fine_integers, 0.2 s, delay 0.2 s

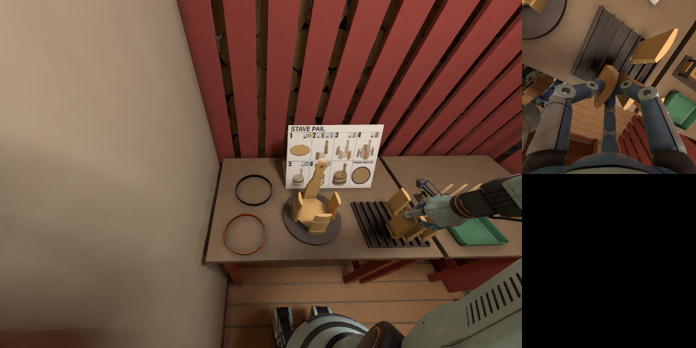R 315 -301 169, 30 2 -95, 1 -100 -2, 9, tips 0 -16 146, 8 7 144, -9 7 144. Base. Camera 51 209 700, 65 -1 -76, -2 -100 0
31453,-30074,16876,-30832,-126,-4806,910,0,-1639,14612,780,687,14386,-860,665,14368,0,0,0

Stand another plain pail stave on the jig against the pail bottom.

31636,-29784,24993,-30957,1359,-4854,0,0,-556,14024,797,-136,14098,-857,-151,14178,6,-4,1
